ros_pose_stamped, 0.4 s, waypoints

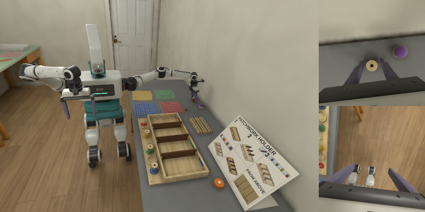R 430 -95 225, 0 0 -100, 0 -100 0, 128. L 40 863 13, 1 21 -98, 100 -2 0, 61. Base. Camera 1276 83 803, -80 27 -53, 28 96 7
right_pose: {position: {x: 0.4303, y: -0.0951, z: 0.2251}, orientation: {x: -1.000, y: 0.000, z: 0.000, w: 0.000}}
right_gripper: {position: 0.1280}
left_pose: {position: {x: 0.0402, y: 0.8629, z: 0.0134}, orientation: {x: -0.710, y: -0.697, z: -0.075, w: 0.072}}
left_gripper: {position: 0.0608}
base: {forward: 0.0000, left: 0.0000, turn_left: 0.000}

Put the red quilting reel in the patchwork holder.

right_pose: {position: {x: 0.4306, y: -0.0949, z: 0.2250}, orientation: {x: -1.000, y: 0.000, z: 0.000, w: 0.000}}
left_pose: {position: {x: 0.0401, y: 0.8626, z: 0.0143}, orientation: {x: -0.710, y: -0.697, z: -0.075, w: 0.072}}
left_gripper: {position: 0.0000}
base: {forward: 0.0004, left: 0.0000, turn_left: 0.000}
